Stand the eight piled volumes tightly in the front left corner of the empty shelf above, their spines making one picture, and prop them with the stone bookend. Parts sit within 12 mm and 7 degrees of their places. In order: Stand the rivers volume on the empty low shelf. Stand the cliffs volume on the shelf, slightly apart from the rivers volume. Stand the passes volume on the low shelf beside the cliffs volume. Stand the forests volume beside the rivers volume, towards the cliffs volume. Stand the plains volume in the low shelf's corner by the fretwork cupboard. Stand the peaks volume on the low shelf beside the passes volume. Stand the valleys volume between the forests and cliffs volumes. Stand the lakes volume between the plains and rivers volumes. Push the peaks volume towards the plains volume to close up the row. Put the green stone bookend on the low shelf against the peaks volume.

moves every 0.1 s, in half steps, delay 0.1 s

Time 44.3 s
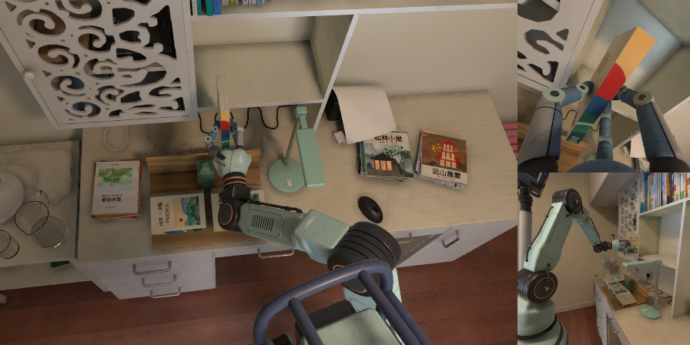C564 R502750407488501599599498512013t500476647i507508643m493508642e562695305

R505510527
R502510535
R500506545
R496500554
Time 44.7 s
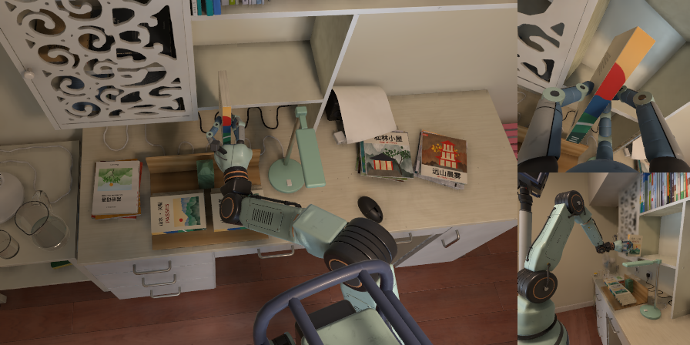C564 R502752413488501599599498512013t500476647i507508643m493508642e560697309

R493498564
R491500569
R493500574
R493498579
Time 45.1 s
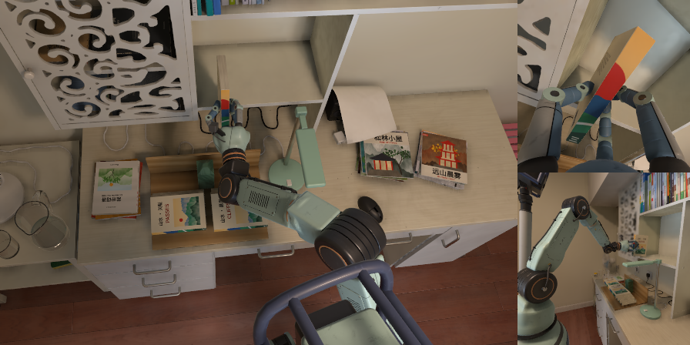C564 R501752428489501599599498511013t500476647i507508643m493508642e557703317

R491498580
R490500576
R492506559
R496512539t500534480i499479492m502479492
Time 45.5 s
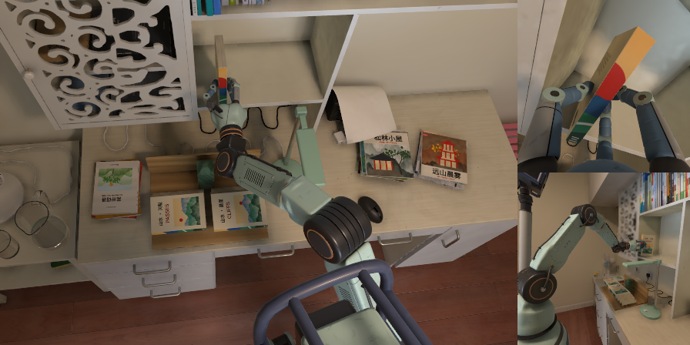C564 R499753445489501599599498511013t500476647i507508643m493508642e554710325

R499518519502496501500t500531483i501481494m500481494
R500520504t500523489i499489496m501489496
R500514500499498502500t500508497i500496499m500496499
Rt500499500i501500500m499500500
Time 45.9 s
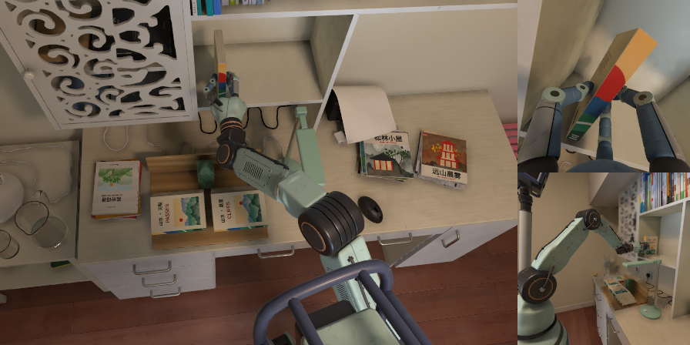C564 R498756448487501599599498513014t500476647i507508643m493508643e553713328

R500502500t500496500i503501501m498501500
Rt500495500i505502501m496502501
Rt500492499i517507502m484507502
Rt500493500i517506503m483506503
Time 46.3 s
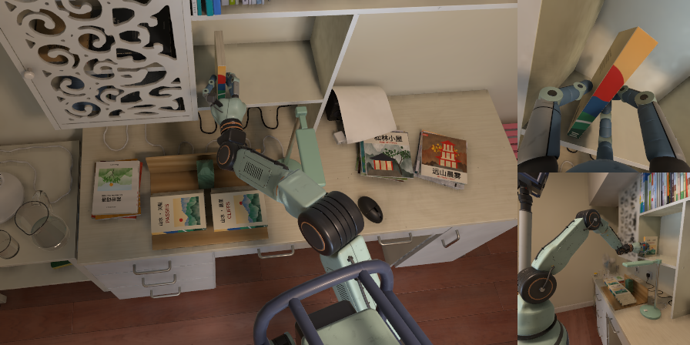C564 R498757448487501599599499513020t500472647i509510643m491509643e553713328

Rt500499500
Rm493502502
Rt500503500
hold
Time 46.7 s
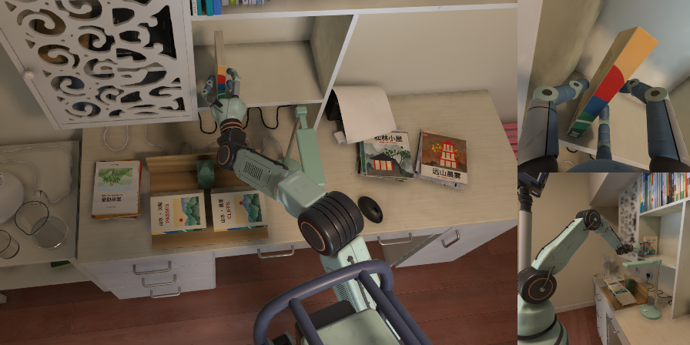C564 R498757448487501599599499513044t500468647i525515646m475515646e553713328

Rt500501500
Ri501500501
hold
hold
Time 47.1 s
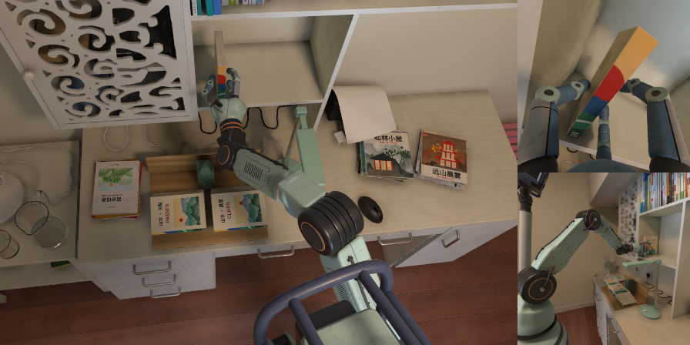C564 R498757448487501599599499513045t500469647i526516647m474515647e553713328

R501500485
R504498467
R507498443
R510504423501500498500t500499500m499500500
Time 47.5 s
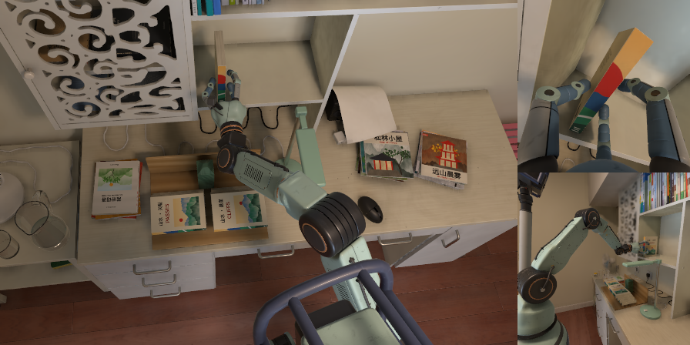C564 R499757443487501599599499513045t500470647i526516647m474515647e554709324

R511518410501500492500
R512534406501500485500
R513550411503500482500
R513558415503500480500
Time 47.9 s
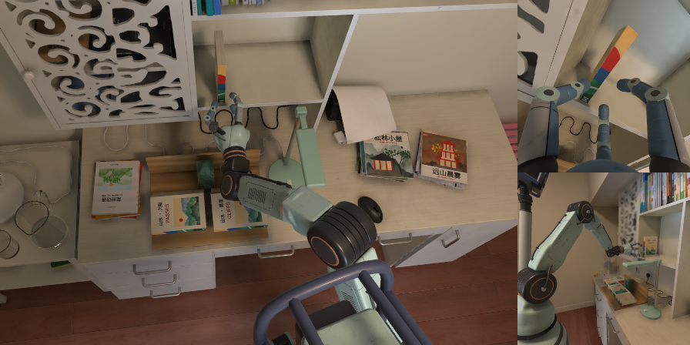C564 R502761424486501599599492514046t500469647i526516647m473515647e556703317

R515562416503502480500
R517560417502502479500
R519562415503502475500
R522560414504500472500
